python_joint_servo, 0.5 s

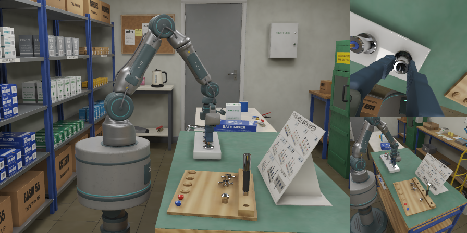R joints -20 24 122 0 33 -167, 450 150 95, 0 0 -100, 12 -99 0, 33. Torso joints 175. Base. Camera 395 -1672 528, -6 98 -17, 100 6 0
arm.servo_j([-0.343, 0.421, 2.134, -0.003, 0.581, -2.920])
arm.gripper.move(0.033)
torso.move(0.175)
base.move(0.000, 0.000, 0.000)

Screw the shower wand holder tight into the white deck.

arm.servo_j([-0.364, 0.402, 2.170, -0.001, 0.559, -1.967])
arm.gripper.move(0.023)
